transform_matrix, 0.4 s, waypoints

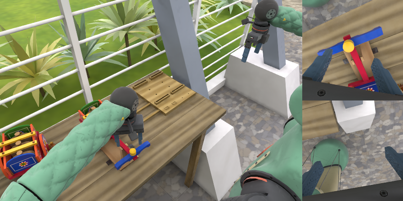R 450 -439 302, 0 0 -100, 0 -100 0, 110. L 523 250 176, 0 0 -100, 59 81 0, 70. Base. Camera 103 526 833, 54 -50 -67, -68 -73 0
right matrix: 1.000 0.000 -0.002 0.450 0.000 -1.000 0.001 -0.439 -0.002 -0.001 -1.000 0.302; gripper: 0.110
left matrix: -0.807 0.590 0.001 0.523 0.590 0.807 -0.005 0.250 -0.003 -0.004 -1.000 0.176; gripper: 0.070
base: 0.000 0.000 0.000

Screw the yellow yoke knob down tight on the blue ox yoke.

left matrix: -0.808 0.589 -0.001 0.541 0.589 0.808 -0.004 0.286 -0.001 -0.004 -1.000 0.264
